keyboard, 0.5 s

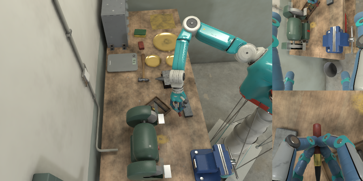R 196 1041 553, 10 89 -44, -89 28 36, 6, tips 0 -7 121, 6 0 120, 0 13 121, -14 0 121. L 498 706 209, -53 65 55, 77 10 63, 126, tips 0 73 123, 73 0 123, 0 -73 123, -73 0 123. Camera 1143, -4 83 55, 100 4 0

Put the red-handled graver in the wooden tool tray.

R> a105 r1 w41 k4 q15 j5 x6 thumb 0 -2 1 index 3 0 2 middle 0 3 2 ring -4 0 2
